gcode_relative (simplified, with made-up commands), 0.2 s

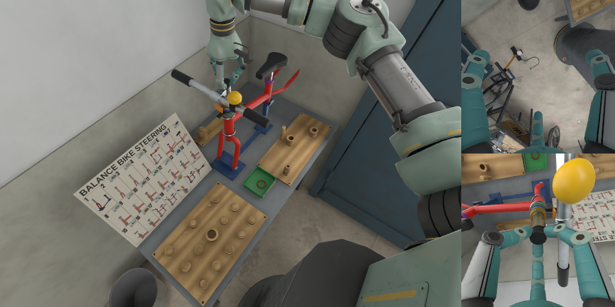R 589 -403 449, 0 0 -100, 67 74 0, 20, tips 0 -18 146, 15 9 146, -16 9 145. L 409 349 594, 0 0 -100, 0 -100 0, 142, tips 0 82 147, 71 -41 147, -71 -41 147. Base. Camera 246 47 897, 34 -45 -82, -82 -57 -3

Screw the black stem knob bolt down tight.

T1 G91 G1 X0.0 Y0.0 Z0.0 A0.0 B0.1 C-7.0 S5.4
T1 M100 (thumb) 0.0 2.0 -1.0
T1 M100 (index) -1.8 -0.3 -1.0
T1 M100 (middle) 2.1 -0.9 -2.0
